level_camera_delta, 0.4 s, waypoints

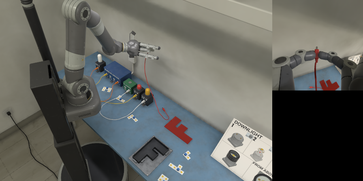R 102 823 1208, 96 19 22, 27 -33 -91, 5, tips 0 -17 157, 30 124 157, 0 11 159, -30 126 156. Base. Camera 1324, 0 71 71, 100 1 0

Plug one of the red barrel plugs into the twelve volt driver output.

R412601569492491512495t500512493i500500500m500481488r500500500 B500500500
